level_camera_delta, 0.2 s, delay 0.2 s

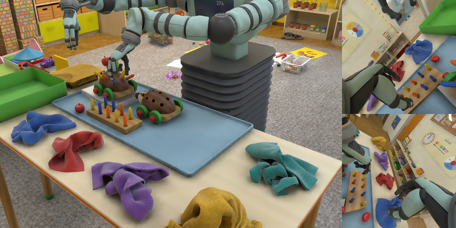R -334 343 1144, 1 100 0, -3 0 -100, 32, tips 13 17 105, 20 61 105, 5 62 106. L -182 442 1104, 0 100 0, 65 0 76, 34, tips 13 -7 105, 13 -72 106, 6 -36 62. Base. Camera 609, 0 47 88, 100 1 0

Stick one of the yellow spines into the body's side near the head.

R501500499500500500499t500500500i500499500m500500500 L501500499500500500501t500500500i500500500m500500500 B499431501
